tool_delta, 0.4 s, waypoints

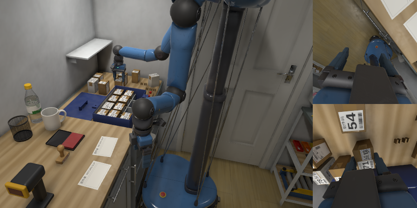R -232 733 1478, 1 100 0, 99 0 -15, 54. L -19 639 624, 0 100 0, -38 0 93, 94. Base. Camera 1639, 3 53 85, 100 -6 0

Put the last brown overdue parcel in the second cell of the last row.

R490505456501499501497 L500500500 B500500500
